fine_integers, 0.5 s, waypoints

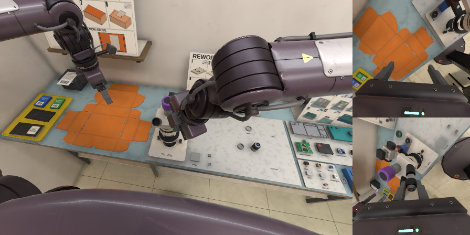R 364 58 294, 27 37 -89, -74 -51 -44, 29. L 475 353 264, 0 0 -100, -72 -70 0, 92. Base. Camera 127 14 671, 56 9 -82, 16 -99 0
36413,5779,29365,-23843,11934,-1103,2863,47545,35294,26406,28912,-12254,-13,9223,0,0,0

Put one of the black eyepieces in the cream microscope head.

37039,5821,28161,-23928,11865,-973,1753,47533,35308,26405,28919,-12257,-16,9223,52,64,6
